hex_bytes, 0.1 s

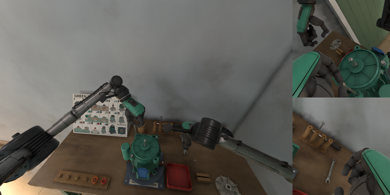R 166 430 284, 1 100 0, 19 0 98, 12, tips 17 28 106, 17 66 108, 6 43 74, -10 40 66, -21 39 60. L -53 405 348, -1 99 -12, -89 4 45, 2, tips 18 -34 106, 19 -56 108, 6 -45 63, -10 -43 56, -22 -41 51. Base. Camera 693, 0 57 82, 100 0 0

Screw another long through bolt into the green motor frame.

800800800800800800DF18008008008008008008008008008008008008008008007EF80888A800800800FF4800800800800800800800800800800800800800800800800800800
